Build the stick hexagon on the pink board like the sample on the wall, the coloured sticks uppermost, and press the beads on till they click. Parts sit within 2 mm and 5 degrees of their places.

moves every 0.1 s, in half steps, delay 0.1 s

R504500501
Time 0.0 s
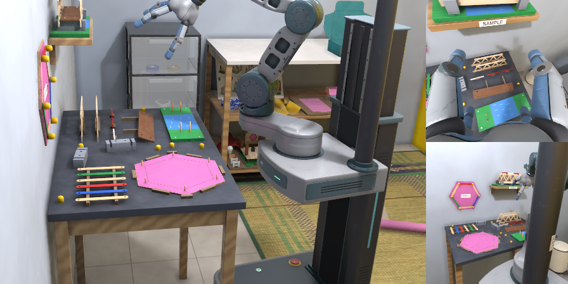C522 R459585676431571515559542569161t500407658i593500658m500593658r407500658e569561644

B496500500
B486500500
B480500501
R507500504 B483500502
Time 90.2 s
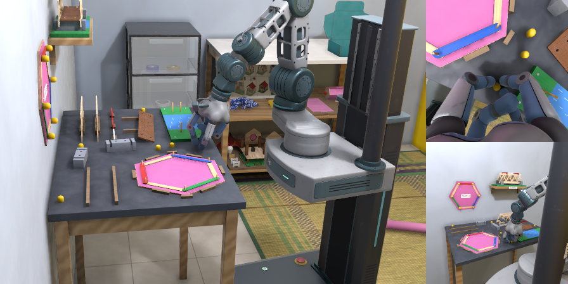C522 R497663642470595503499496600020t500481658i520500658m500520658r524500598e564554669

Rt500501500m500498500
R504500501
Rt500501500
Rm500498500
Rm500498500
hold
Rm500498500
Rm500498500
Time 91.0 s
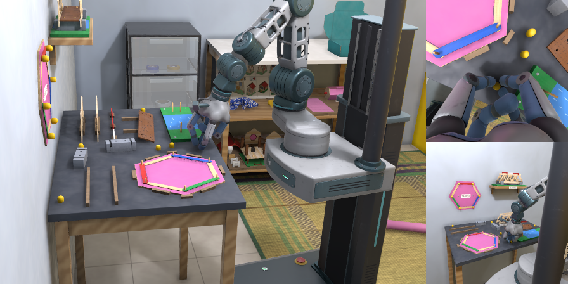C522 R497663642470595503499496600016t500482658i520500658m500517658r524500598e565554669

hold
Rm500498500
hold
Rm500498500
Rt500499500
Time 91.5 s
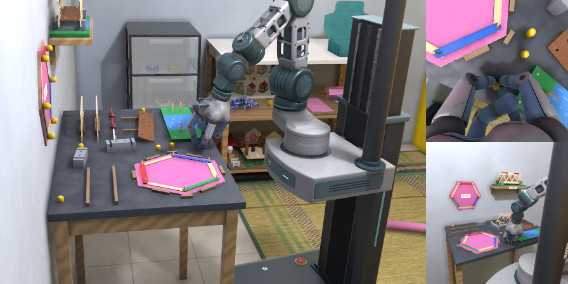C522 R497663642470595503499496600014t500482658i520500658m500516658r524500598e565554669

Rt500499499m500498500
Rm500497499
hold
Rt500501500
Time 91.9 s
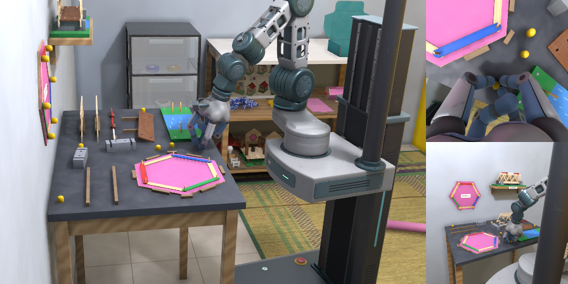C522 R497663642470595503499496600014t500481657i520500658m500514658r524500598e565554669

Rt500503500
hold
hold
Rt500502500
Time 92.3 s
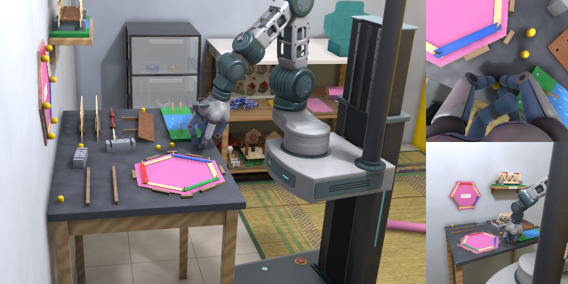C522 R497663642470595503499496600013t500482658i520500658m500514658r524500598e565554669

R502494501
R506482500
R506466495
R501454490
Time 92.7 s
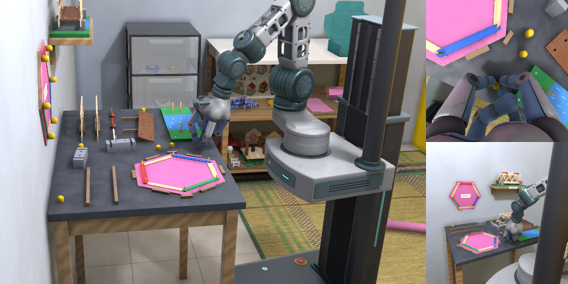C522 R498660642470595503499496600013t500482658i520500658m500514658r524500598e566554670

R488452479500496500500
R469462465500494500500
R452476454500492500500
R438490445501490498500
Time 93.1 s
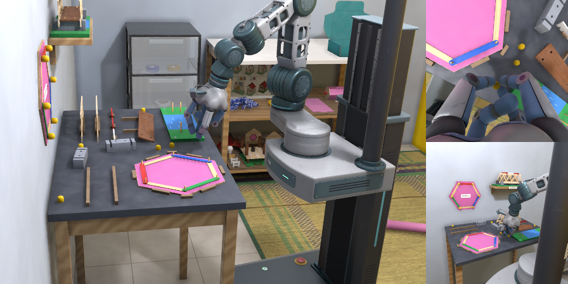C522 R493651637470595502496496600013t500482658i520500658m500514658r524500598e567554672

R437502447500490500500
R441510452500490500500
R455518463499494502500
R467524471499496502500
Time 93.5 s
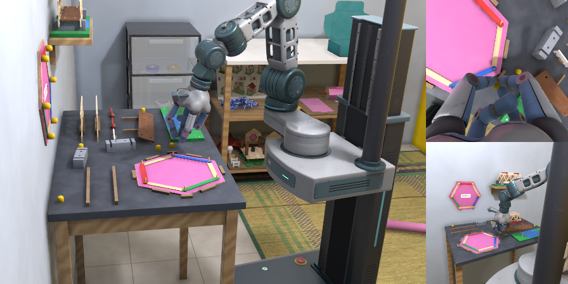C522 R480652626471596500489496599013t500482658i520500658m500514658r524500598e554554664

R479524481
R491520489
R497514495
hold
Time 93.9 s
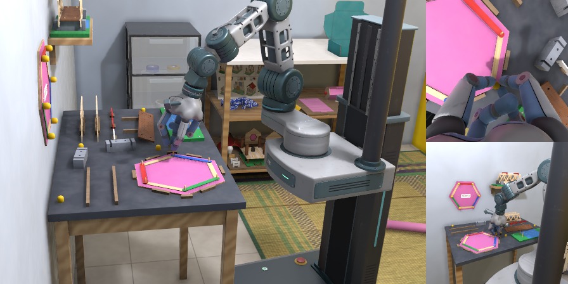C522 R476656622471596500488496599013t500482658i520500658m500514658r524500598e547556658

R502502501
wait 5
R503502499
R503504497
hold
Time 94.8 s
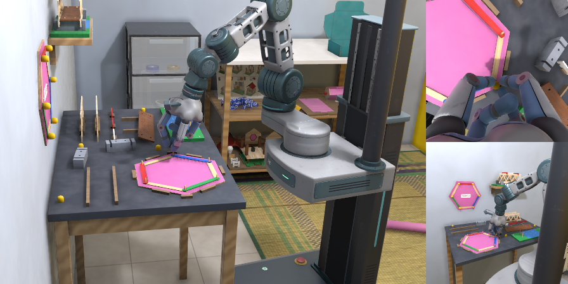C522 R476657622471596500488496599013t500482658i520500658m500514658r524500598e546556658

R502504501
R502506501
R502508501
R504508501
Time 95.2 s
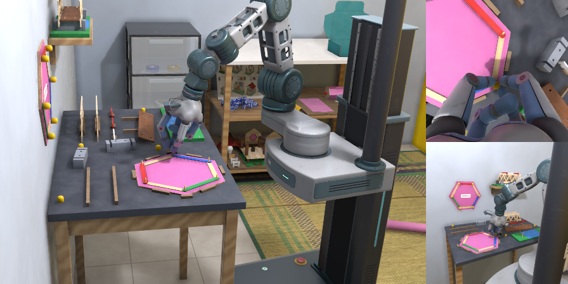C522 R476657622471596500488496599013t500482658i520500658m500514658r524500598e546556658

R504508501
R502508501
R502508501
R502506501
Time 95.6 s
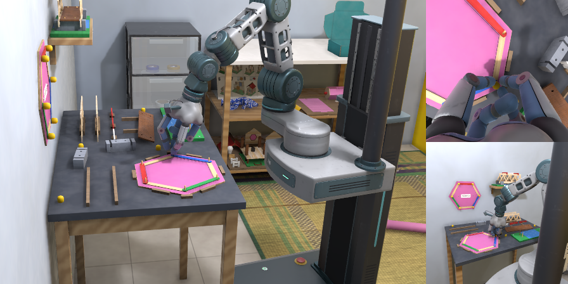C522 R476659622471596500488496599013t500482658i520500658m500514658r524500598e545556657

hold
hold
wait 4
Rt500499499m500502500
Rt500498500
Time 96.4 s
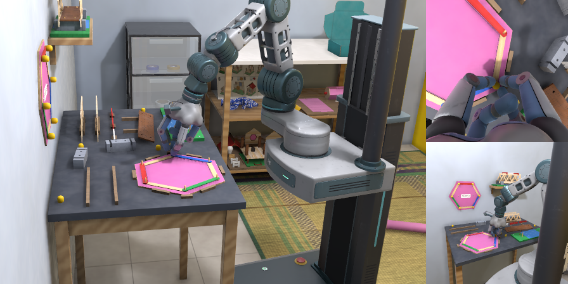C522 R476659622471596500488496599013t500482658i520500658m500514658r524500598e545556657

hold
Rt500499500m500502500
Rt500501500
Rm500502500
Rm500502500
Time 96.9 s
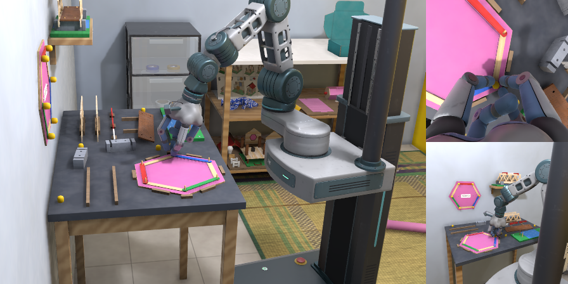C522 R476659622471596500488496599017t500481658i520500658m500517658r524500598e545556657

Rm500502500
Rm500502500
Rm500502500
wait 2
R503502499m500500499
R503500497
R505496497499500502500
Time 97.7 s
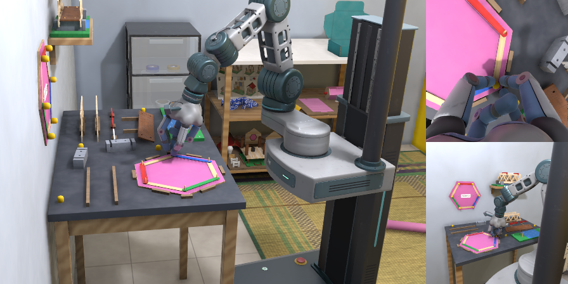C522 R476660622471596500488496599019t500482658i520500658m500520658r524500598e545556657

R508492500
R513490504498500506500
R520492504496498507500
R522498503495498509500
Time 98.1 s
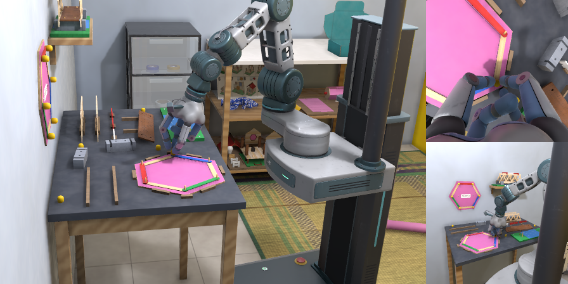C522 R477658622468595499488497599019t500482658i520500658m500520657r524500598e547556658

R520504504495500511500
R514506502495500511500
R510506503496500507500
R506508502499500504500
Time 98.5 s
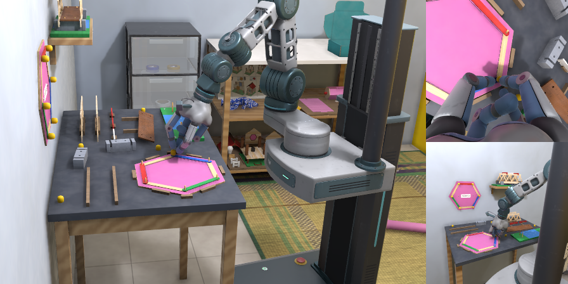C522 R480658622461592495487500599019t500482658i520500658m500520657r524500598e552555661

R503508499
R502510501
R502514501
R502516501
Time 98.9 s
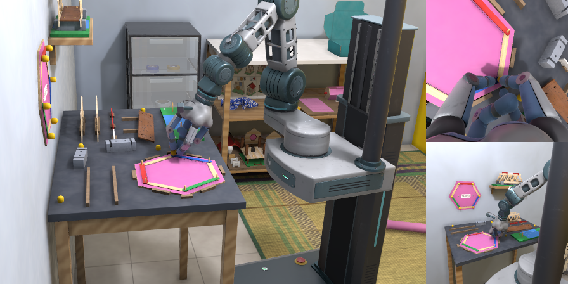C522 R480660622460592495487500599019t500482658i520500658m500520657r524500598e552555661

R504518501
R504518501i497500499
R506520502i495500499
R506520502i493500499
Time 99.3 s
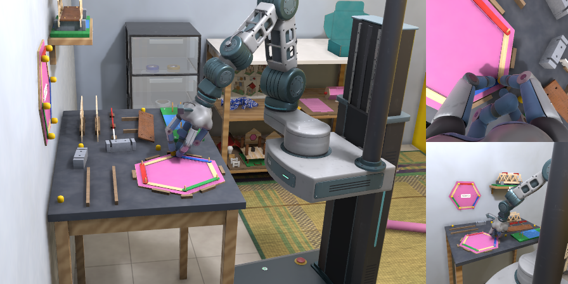C522 R480661622459591495487500599019t500482658i522500657m500520657r524500598e551555660

Ri492500500
hold
Ri492500500
Ri492500500
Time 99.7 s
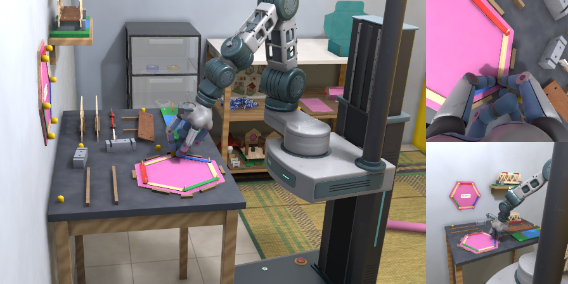C522 R480661622458591494487500599019t500482658i521500658m500520657r524500598e552555660

R508506502i491500499
R511480504i491500498
R513458510i491500496
R512446521499502496500i497500497
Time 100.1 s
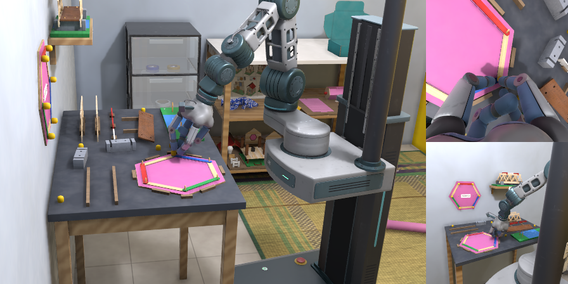C522 R481658622460591495487500599019t500482658i515500658m500520657r524500598e553555661

R503456539500506494500i504500499
R492472558500508492500i507500501
R484488566501508490500
R481500567500510492500
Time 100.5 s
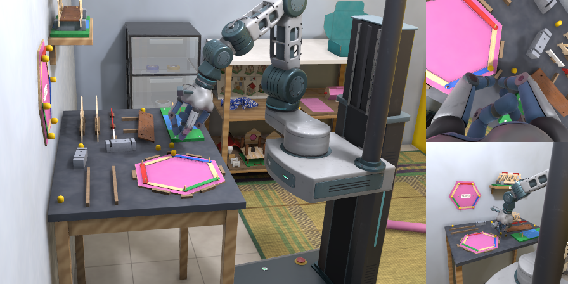C522 R481650631464593496491500600019t500482658i517500657m500520657r524500598e559554668

R480514557502508494500
R484524543501506496500
R488528526i501500500
R493524510
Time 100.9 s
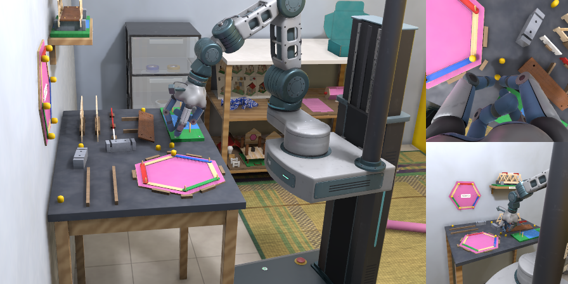C522 R477653642468595499496500600019t500482658i519500657m500520657r524500598e558554668

R497516501500500500500
hold
R502504501
hold
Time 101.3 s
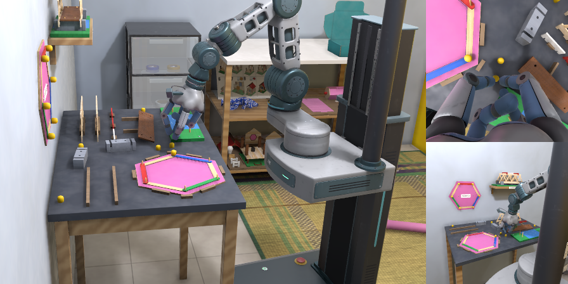C522 R476655643468595498496500600019t500482658i520500657m500520657r524500598e555554667

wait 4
R501504498502500501500
R499508496504502499500
R495516494
R493522496504502501500
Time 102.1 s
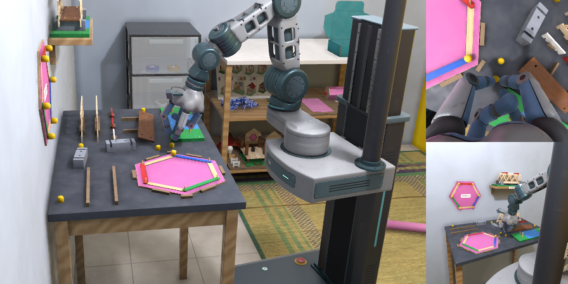C522 R476656642468595500496499600019t500482658i520500657m500520657r524500598e554555666

R493524496504500501500e469514480
R495524496504500501500
R498520499
R496516499
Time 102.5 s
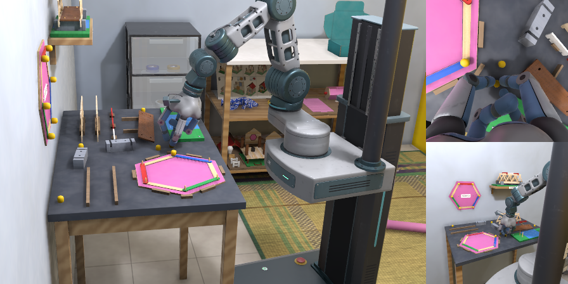C522 R474661641468595503497496600019t500482658i520500657m500520657r524500598e550556663

R498510499500500500500
R501506503
hold
hold
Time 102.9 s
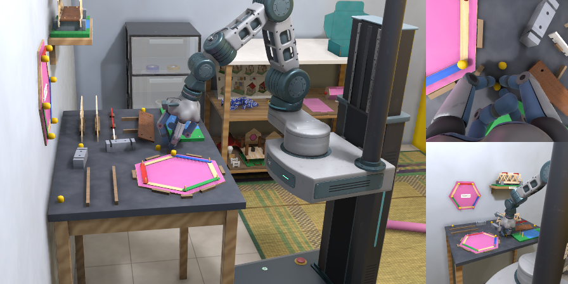C522 R473663641468595503497496600019t500482658i520500657m500520657r524500598e548557663

hold
hold
R502502501
hold
hold
Rt500501499
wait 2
R503500499m500498500
Rt500499500
Rt500499501
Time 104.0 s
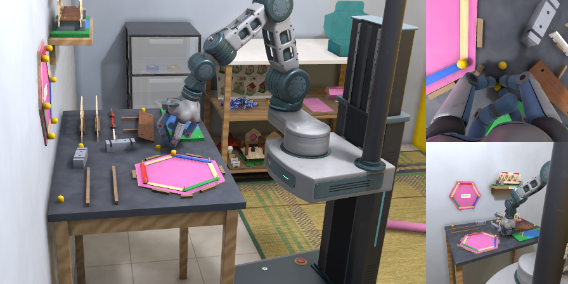C522 R474663641468595503497496600017t500483657i520500657m500519657r524500598e548557662

Rm500498500
Rm500498500
hold
Rm500498500
Rm500498500
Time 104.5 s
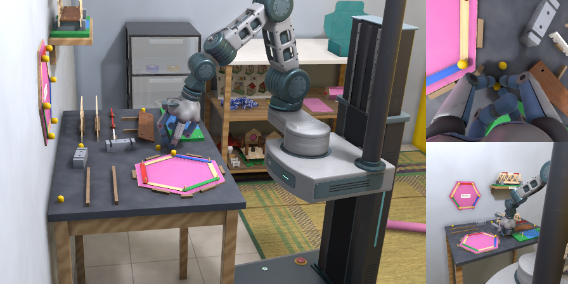C522 R474663641468595503497496600016t500482658i520500657m500517657r524500598e548557662

hold
Rm500498500
Rm500498500
hold
Rm500498500
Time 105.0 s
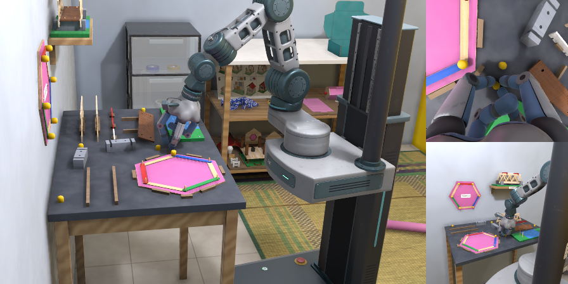C522 R474663641468595503497496600014t500482658i520500657m500514657r524500598e548557662

hold
Rt500501499
Rm500498500
hold
Rt500501499
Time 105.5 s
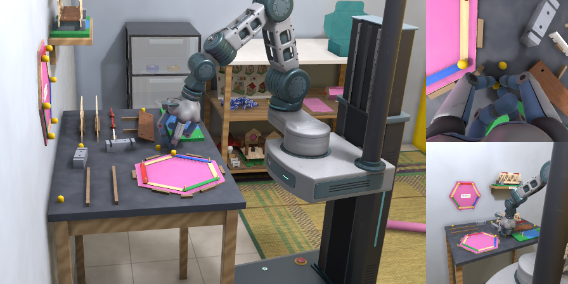C522 R474663641468595503497496600013t500482657i520500657m500514658r524500598e548557662

Rm500498499
hold
Rt500501500
hold
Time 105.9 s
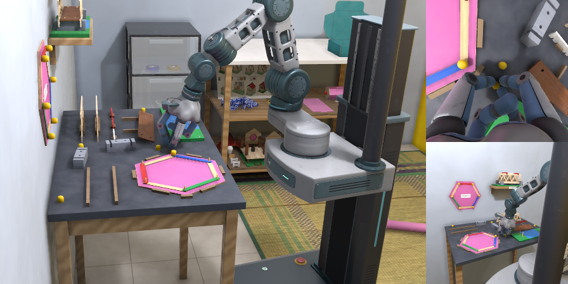C522 R474663641468595503497496600012t500482657i520500657m500513658r524500598e548557662

hold
R506488502
R511472499
R524454489500498500500
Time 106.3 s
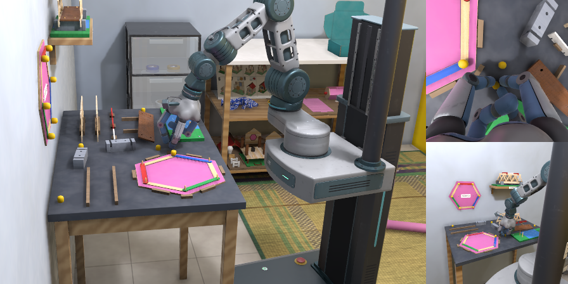C522 R474661641468595503497496600012t500482657i520500657m500513658r524500598e549556663

R537448476500492500500
R555456456500486500500
R568470442500484500500
R574486429500482500500
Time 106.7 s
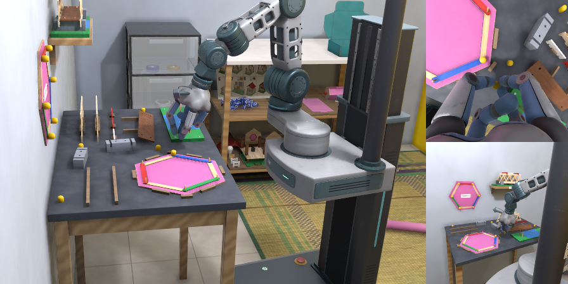C522 R483652634468595501491496599012t500482657i520500657m500513658r524500598e558554666

R573498428501480498500
R567508433501482498500e497500489
R560514443498486499500e493500483
R547520456498490499500
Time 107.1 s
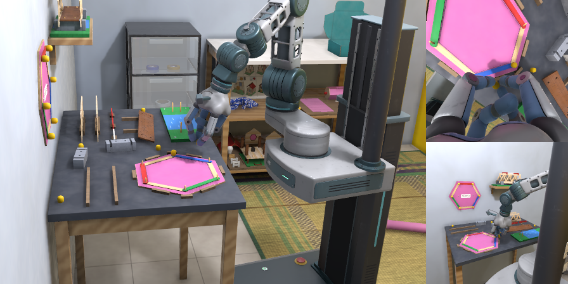C522 R496651620468595497478496597012t500482657i520500657m500513658r524500598e562554668

R533524468
R520524481
R514520490500498500500
R507512498
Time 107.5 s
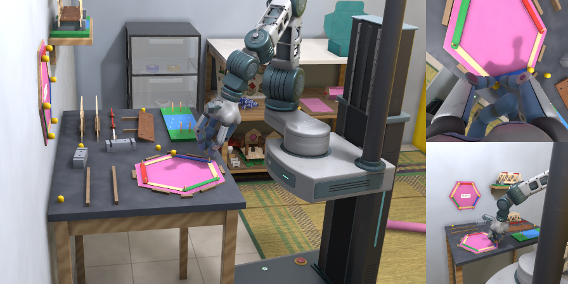C522 R502655614468595496475496597012t500482657i520500657m500513658r524500598e560554666

hold
hold
hold
hold
hold
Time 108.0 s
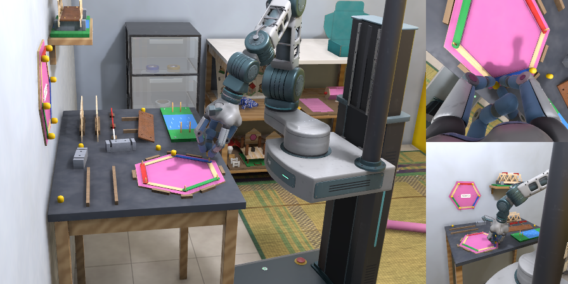C522 R503656614468595495474496597012t500482657i520500657m500513658r524500598e560554665

hold
R503502497
R504504493
R504504495
R503504499
R502506501
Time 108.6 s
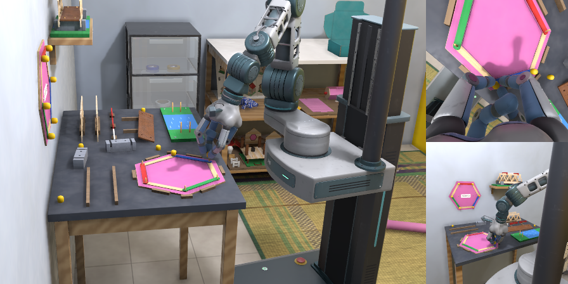C522 R503657613468595495474496596012t500482657i520500657m500513658r524500598e559554664

R502508501
R504510501
R504510501
R502510501
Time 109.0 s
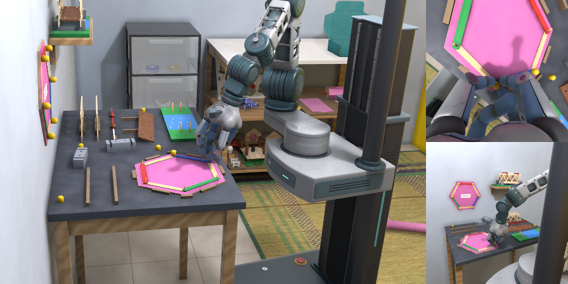C522 R503658613468595495474496597012t500482657i520500657m500513658r524500598e559554664

R502508501
hold
hold
hold
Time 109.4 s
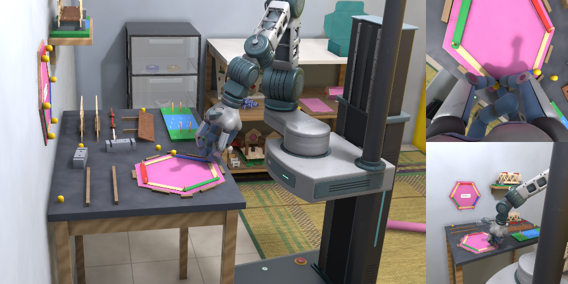C522 R503659613468595495474496597012t500482657i520500657m500513658r524500598e558554663

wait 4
Rm500502500
Rt500501500
hold
Rm500502500
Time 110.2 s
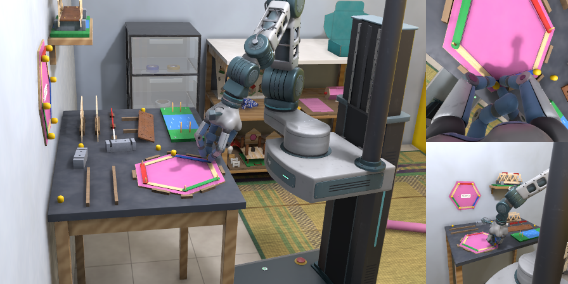C522 R503659613468595495474496596014t500482657i520500657m500515658r524500598e558554663

Rm500502500
hold
Rt500499500m500502500
Rm500502500
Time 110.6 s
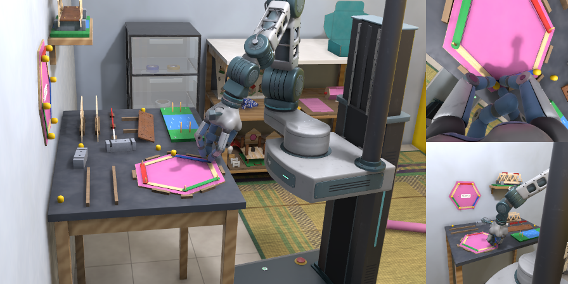C522 R503659613468595495474496596015t500483657i520500657m500517658r524500598e558554663

hold
Rm500502500
Rm500502500
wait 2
R503502499m500500499
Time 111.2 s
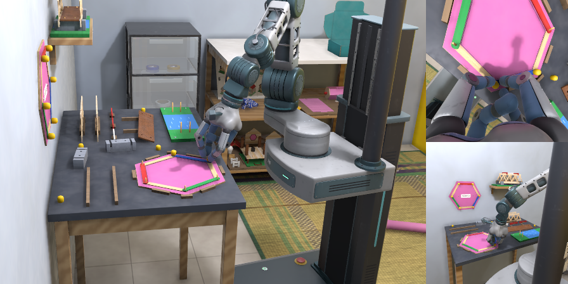C522 R503659613468595495474496596019t500482657i520500657m500520658r524500598e558554663

R503500497
R505496497
R508492500497500501500
R513492504496500505500
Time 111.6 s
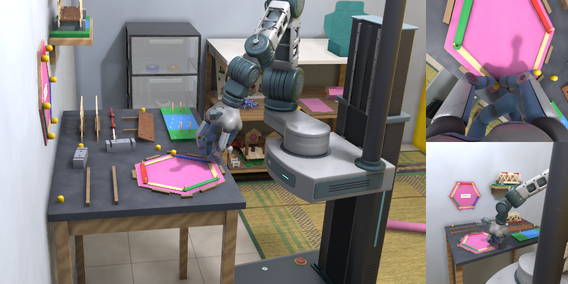C522 R503659612468595495474496596019t500482657i520500657m500520657r524500598e558554663

R519494506496500505500
R521498507494500506500
R519502506494498506500
R515506505494498506500
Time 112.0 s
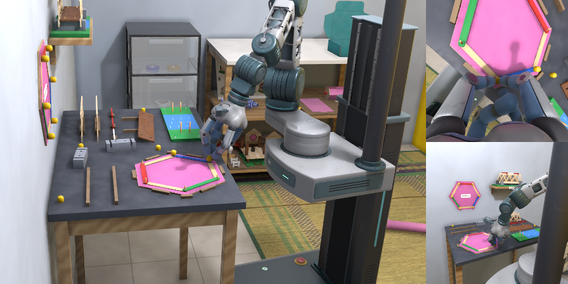C522 R506658613464593492474499597019t500482657i520500657m500520657r524500598e561554667

R510508501496500505500
R506508502
R502508501
R502510501
